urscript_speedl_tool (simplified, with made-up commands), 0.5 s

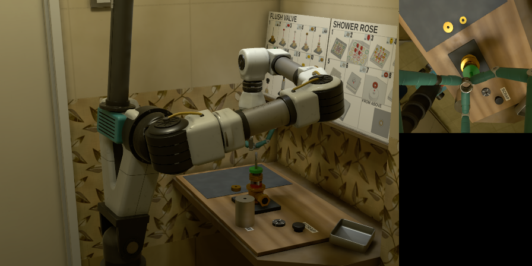R 151 549 1662, 0 100 1, 79 1 -62, 17, tips 0 -13 166, 13 8 166, -13 8 167. Camera 727, -1 27 96, 100 2 0

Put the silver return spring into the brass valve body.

speedl(in_tool([0.002, 0.013, 0.014, 0.00, 0.00, 0.00]), a=5)
rq_move(252)
set_thumb([0.000, 0.000, 0.000])
set_index([0.000, 0.000, 0.000])
set_middle([0.000, 0.000, 0.000])
